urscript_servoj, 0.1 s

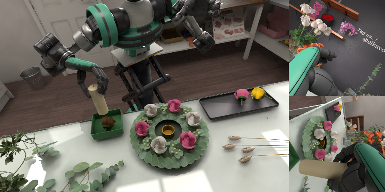R joints -25 56 63 129 100 -76 -73, 390 -393 1065, 62 -18 -76, 29 96 1, 33, tips 15 22 124, 21 71 126, 4 69 125, -13 64 122, -27 67 110. L joints 51 16 -38 134 -3 -67 106, 487 -40 1256, 54 -84 -9, -80 -47 -37, 96, tips 15 12 123, 21 -106 124, 4 -106 125, -13 -107 122, -28 -104 102. Torso joints 241. Camera 892 -459 1428, -68 34 -66, 54 83 -13
servoj([-0.4438, 0.9750, 1.1054, 2.2584, 1.7416, -1.3316, -1.2706]) # right
rq_move(167) # right
set_thumb([0.015, 0.022, 0.124]) # right
set_index([0.021, 0.071, 0.126]) # right
set_middle([0.004, 0.069, 0.125]) # right
set_ring([-0.013, 0.064, 0.122]) # right
set_little([-0.027, 0.067, 0.110]) # right
servoj([0.8980, 0.2865, -0.6564, 2.3353, -0.0607, -1.1730, 1.8526]) # left
rq_move(0) # left
set_thumb([0.015, 0.012, 0.123]) # left
set_index([0.021, -0.106, 0.124]) # left
set_middle([0.004, -0.106, 0.125]) # left
set_ring([-0.013, -0.107, 0.122]) # left
set_little([-0.028, -0.104, 0.102]) # left
set_torso([0.241])

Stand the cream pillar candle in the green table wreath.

servoj([-0.4255, 1.1822, 0.9944, 2.2128, 1.7771, -1.1847, -1.2169]) # right
rq_move(208) # right
set_thumb([0.016, 0.033, 0.122]) # right
set_index([0.021, 0.062, 0.124]) # right
set_middle([0.004, 0.067, 0.125]) # right
set_ring([-0.013, 0.065, 0.122]) # right
servoj([0.8961, 0.2881, -0.6557, 2.3355, -0.0596, -1.1703, 1.8527]) # left
